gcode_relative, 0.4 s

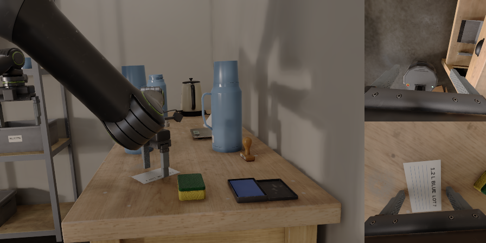R 444 -470 23, 0 0 -100, -82 -57 0, 90. L 600 -18 159, 0 0 -100, 0 -100 0, 110. Camera -381 -521 315, 98 -4 -18, -5 -100 -5

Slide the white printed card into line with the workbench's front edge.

T1 G91 G1 X0.4 Y-0.3 Z-10.3
